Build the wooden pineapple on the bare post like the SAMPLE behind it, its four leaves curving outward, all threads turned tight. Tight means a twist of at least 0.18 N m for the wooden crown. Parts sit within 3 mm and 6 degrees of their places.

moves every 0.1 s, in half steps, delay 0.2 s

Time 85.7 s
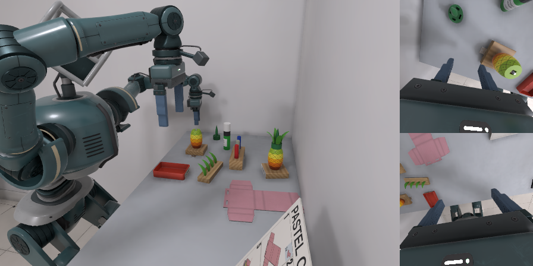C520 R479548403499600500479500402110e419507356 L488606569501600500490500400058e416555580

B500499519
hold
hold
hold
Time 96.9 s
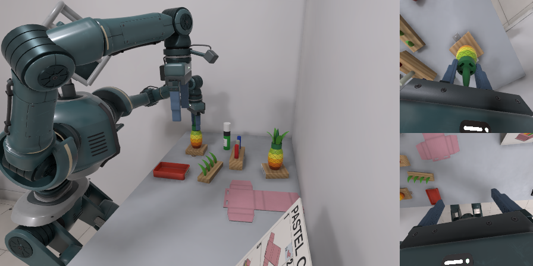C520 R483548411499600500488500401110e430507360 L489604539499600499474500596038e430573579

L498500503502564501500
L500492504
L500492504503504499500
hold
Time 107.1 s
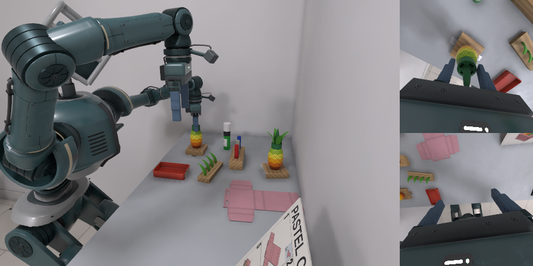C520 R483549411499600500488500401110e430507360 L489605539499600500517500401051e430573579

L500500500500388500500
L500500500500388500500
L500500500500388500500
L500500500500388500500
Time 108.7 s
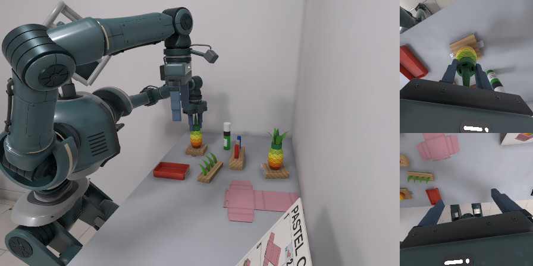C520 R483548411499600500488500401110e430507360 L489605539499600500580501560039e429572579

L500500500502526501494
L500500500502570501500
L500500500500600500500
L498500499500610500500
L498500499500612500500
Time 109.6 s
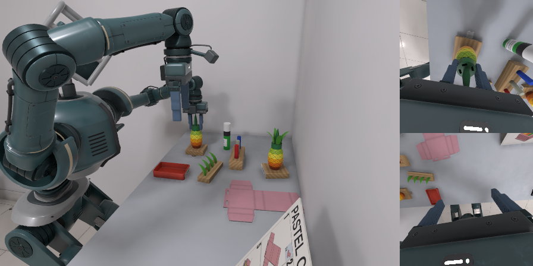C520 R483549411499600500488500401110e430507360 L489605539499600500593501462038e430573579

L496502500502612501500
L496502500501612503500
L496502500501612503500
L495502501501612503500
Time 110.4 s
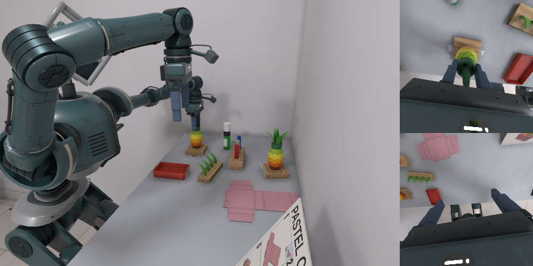C520 R483549411499600500488500401110e430507360 L489605539499600500456499410038e430573578

L496502502502610501500
L498502503502612501500
L498502503503612499500e496492502
L498502503503612499500
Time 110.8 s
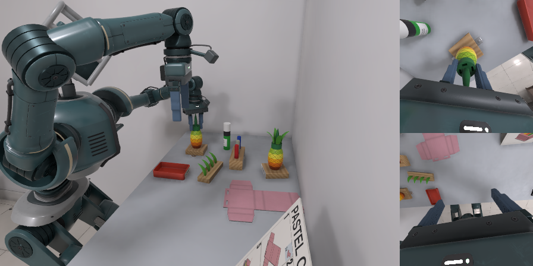C520 R483549411499600500488500401110e430507360 L489605538499600499404499471038e430574578

L498502503503612499500
L498502503502612501500
L500502504502612501500
L500502504502614501500
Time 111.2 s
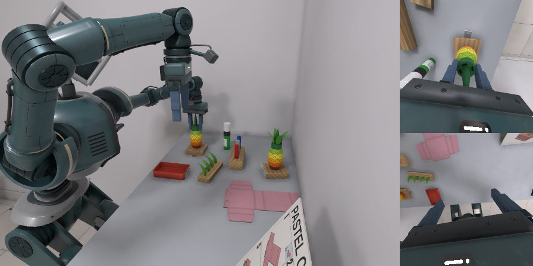C520 R483548411499600500488500401110e430507360 L489605538499600500414499550038e430573579

L501502503502612501500
L501502503502610501500
L501502503502612501500
L501502503500586500500
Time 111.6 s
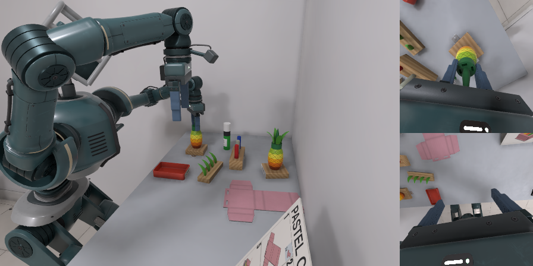C520 R483548411499600500488500401110e430507360 L489605539499600500478500597038e430573579

L499502502500546500500
hold
hold
hold
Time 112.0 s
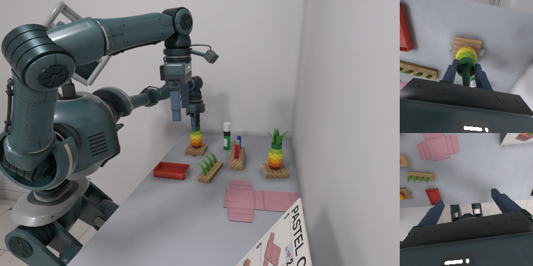C520 R483548411499600500488500401110e430507360 L489605539498600500537501593038e430573579

L500502500500498500512
hold
hold
hold
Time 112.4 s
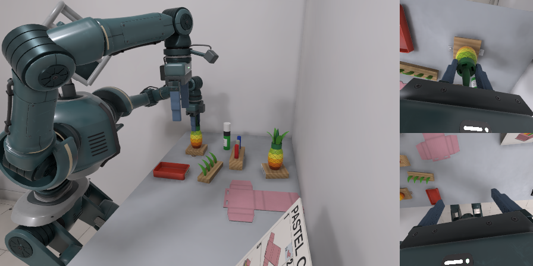C520 R483548411499600500488500401110e430507360 L489605539498600500537501593045e430573579

L500498500500476500500
L500498500500432500500
L500500500501400498500
L500502500500390500500
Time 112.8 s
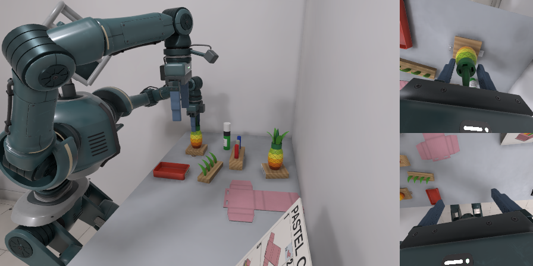C520 R483548411499600500488500401110e430507360 L489605539498600500525500597050e430573579

L500500500500390500500
L500500500500386500500
L500500500500386500500
L500500500500386500500
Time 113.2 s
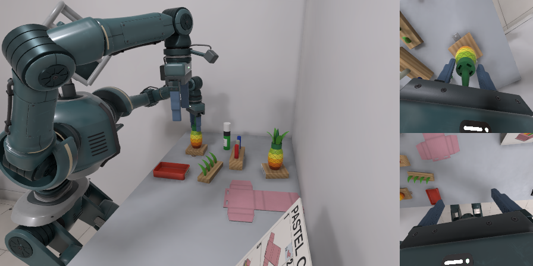C520 R483548411499600500488500401110e430507360 L489605539499600500448499586050e430573579

L500500500500388500500
L500500500500388500500e499492502
L500500500500388500500
L500500500500388500500
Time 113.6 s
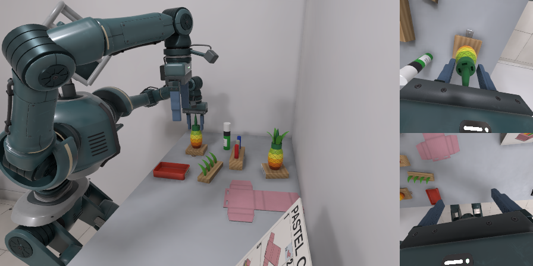C520 R483548411499600500488500401110e430507360 L489605539498600500402498520050e430574578

L500500500500388500500
L500500500500388500500
L500500500501388498500
L500500500501390498500
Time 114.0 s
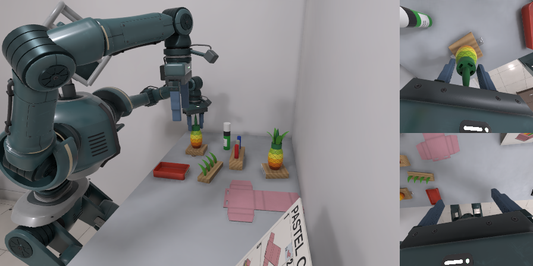C520 R483548411499600500488500401110e430507360 L489605539498600500419499442050e430573579

L500500500498388499500
L500500500498388499500
L500500500500388500500
L500500500500388500500
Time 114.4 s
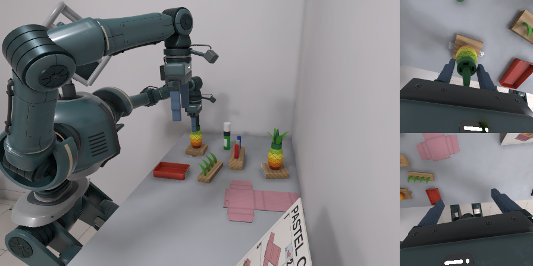C520 R483548411499600500488500401110e430507360 L489605539499600500487500401050e429573579

L500500500500386500500
L500500500500388500500
L500500500500390500500
L500500500498388499500
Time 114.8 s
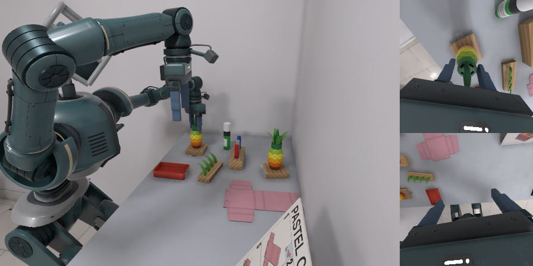C520 R483548411499600500488500401110e430507360 L489605539498600500564501423050e430573579

L500500500498388499500
L500500500500388500500
L500500500500388500500
L500500500501388498500e500494500
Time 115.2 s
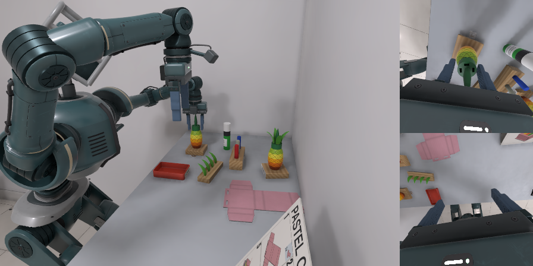C520 R483548411499600500488500401110e430507360 L489605539498600500600502494050e429573579

L500500500501414498500
L500500500500458500500
hold
hold
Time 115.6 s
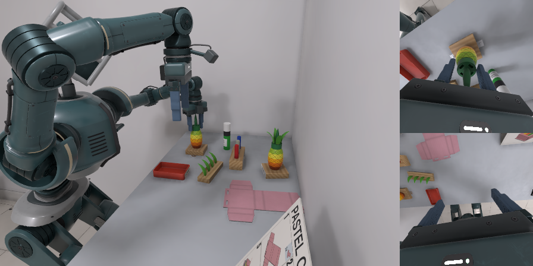C520 R483548411499600500488500401110e430507360 L489605539499600501581501559050e429573579

L500500500500500500484
hold
hold
hold
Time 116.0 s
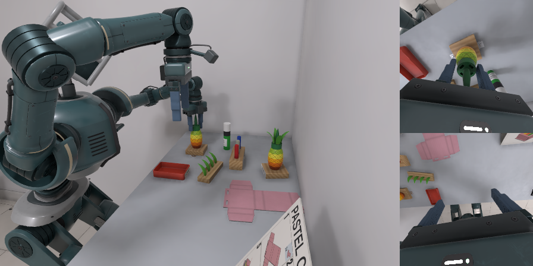C520 R483548411499600500488500401110e430507360 L489605539498600500580501560042e429573579

hold
L500500500500500500493
L500500500500524500504
L500500500500568500500
L500500500500600500500
L498500499500612500500
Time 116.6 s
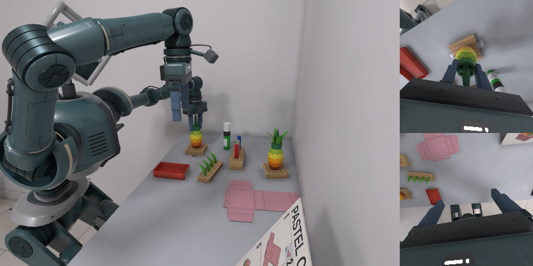C520 R483548411499600500488500401110e430507360 L489605539499600500583501555038e429573579

L498500499500614500500
L498500499500612500500
L498500499502612501500
L497500498502612501500
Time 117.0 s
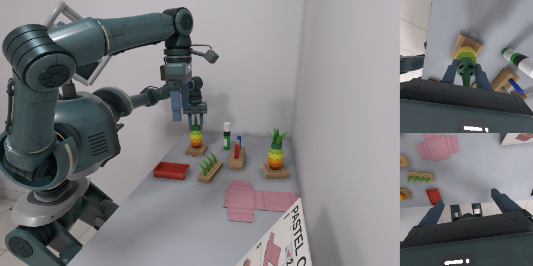C520 R483549411499600500488500401110e430507360 L489605539499600500598501482038e429573579

L497500498502612501500
L496500500501612503500
L496500500501612503500
L496500500501612503500
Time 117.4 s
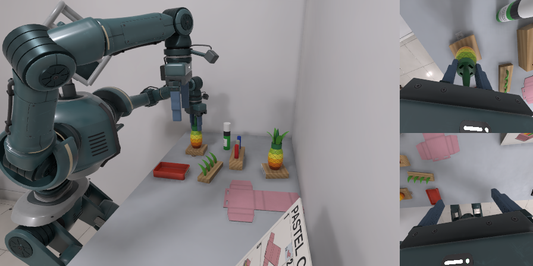C520 R483549411499600500488500401110e430507360 L489605539499600500554500416038e430573579

L495500501502610501500
L495500501502610501500e496492502
L496500502503614502500
L496500502503612502500
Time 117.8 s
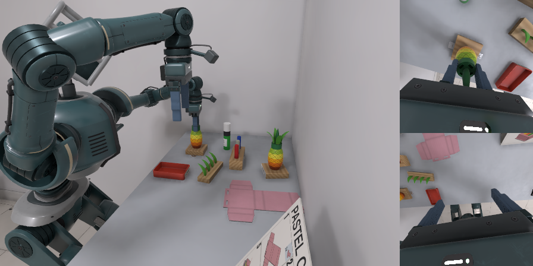C520 R483549411499600500488500401110e430507360 L489605539499600499475499403038e430574579

L496500502502610501500
L495500504502612501500
L497500505502612501500
L497500505503612499500
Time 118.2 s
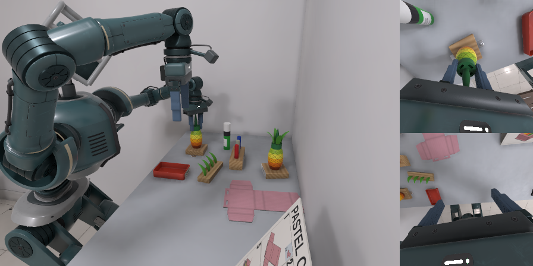C520 R483549411499600500488500401110e430507360 L489605538499600499412499452038e430573579

L498500503503610499500
L498500503503614499500
L500500504502614501500
L500500504502612501500
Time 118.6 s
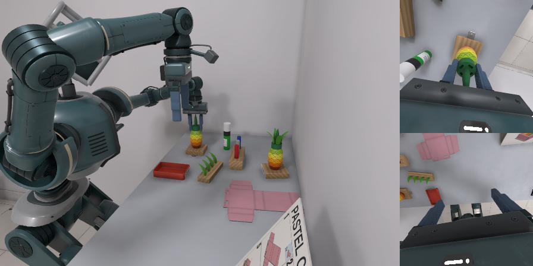C520 R483549411499600500488500401110e430507360 L489605538499600500405499531038e430573579

L500500504500612500500
L500500504500612500500
L501500503502612501500
L501500503500612500500
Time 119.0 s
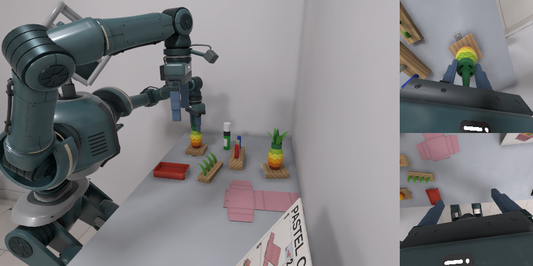C520 R483548411499600500488500401110e430507360 L489606539499600500458500591038e430573579

L501500503500590500500
L502500501501544498500
hold
hold
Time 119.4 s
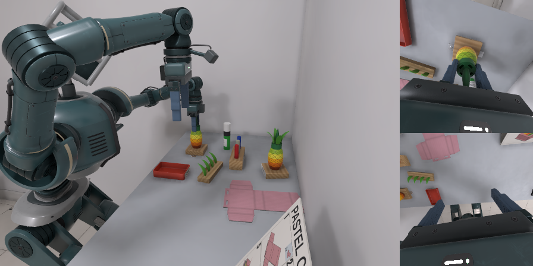C520 R483548411499600500488500401110e430507360 L489606539498600500533501595038e430574579

L500500500500500500512
hold
hold
hold
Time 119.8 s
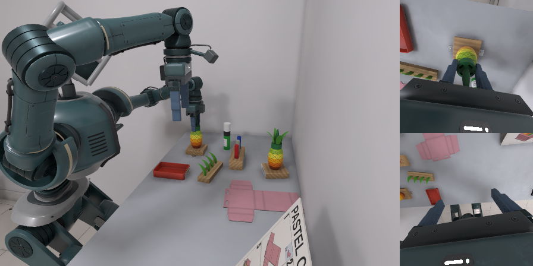C520 R483548411499600500488500401110e430507360 L489606539498600500537501593044e430574579

L500500500501492498500
L500500500501454498500
L500500500500412500500
L500500500500392500500e503494499
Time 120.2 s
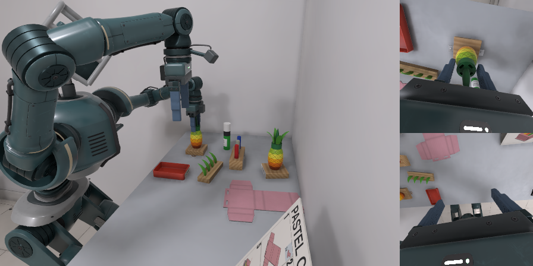C520 R483548411499600500488500401110e430507360 L489606539499600500536500593050e429574579

L500500500500390500500
L500500500500388500500
L500500500500388500500
L500500500500388500500
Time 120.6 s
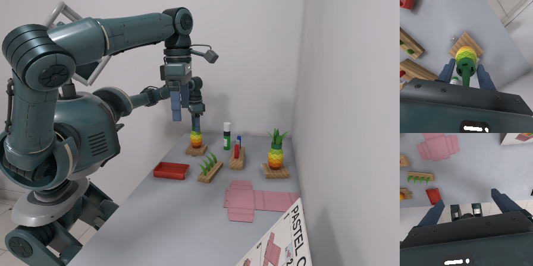C520 R483548411499600500488500401110e430507360 L489605539499600500466499594050e430573579

L500500500500390500500
L500502500498388499500
L500500500498388499500
L499500502500388500500
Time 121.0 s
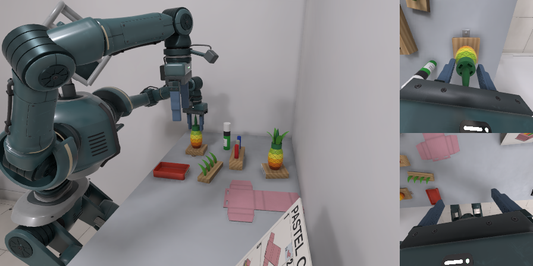C520 R483548411499600500488500401110e430507360 L489605539498600500408498539050e430573579

L500500500500388500500
L500500500500388500500
L500500500500386500500
L500500500500388500500
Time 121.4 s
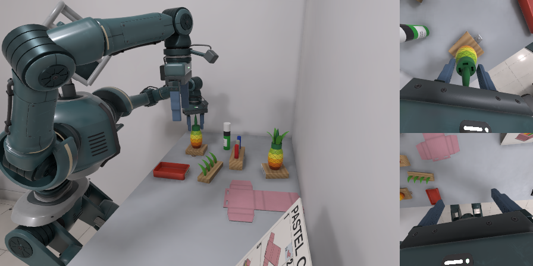C520 R483548411499600500488500401110e430507360 L489606539499600500408499460050e429573579

L500500500500388500500
L500500500500388500500
L500500500500386500500
L500500500500388500500e499490502
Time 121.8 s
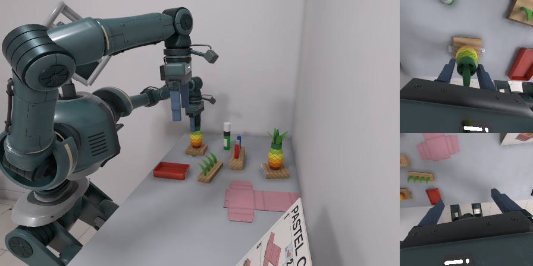C520 R483548411499600500488500401110e430507360 L489606539499600500466500406050e430573579

L500500500500388500500
L500498500499390497500
L500500500498390499500
L500500500500388500500
